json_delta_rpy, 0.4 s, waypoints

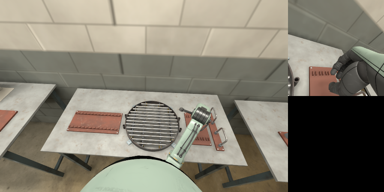R 535 -376 157, 10 -7 -99, 73 -67 12, 19, tips 19 37 149, 31 75 150, 8 76 150, -13 49 79. Head -3 49. Camera 108 -5 873, 66 -4 -75, -6 -100 0

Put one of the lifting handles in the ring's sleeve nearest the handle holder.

{"arm": {"position": {"x": 29.6, "y": -89.3, "z": 5.2}, "rotation": {"roll": 1.2, "pitch": 1.6, "yaw": -27.9}, "thumb": {"thumb_x": 0.2, "thumb_y": 0.2, "thumb_z": 0.7}, "index": {"index_x": 0.0, "index_y": -0.2, "index_z": 0.7}, "middle": {"middle_x": 0.0, "middle_y": -0.4, "middle_z": 0.0}, "ring": {"ring_x": 0.0, "ring_y": -0.3, "ring_z": -0.4}}}
